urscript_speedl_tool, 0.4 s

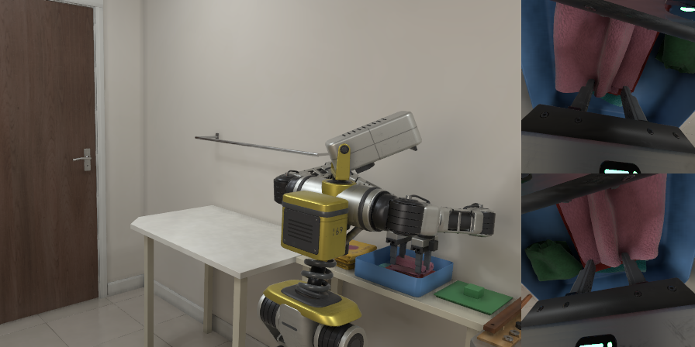R 619 592 1635, 0 100 -1, 74 0 67, 48. L 550 590 1713, 0 100 1, -74 0 -67, 48. Base. Camera 649, 1 16 99, 100 -4 0

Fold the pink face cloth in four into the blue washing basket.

speedl(in_tool([-0.001, -0.008, 0.000, 0.00, 0.00, 0.00]), a=5) # right
rq_move(143) # right
speedl(in_tool([0.000, 0.007, 0.000, 0.01, 0.00, 0.00]), a=5) # left
rq_move(143) # left
set_base([0.000, 0.000, 0.000])
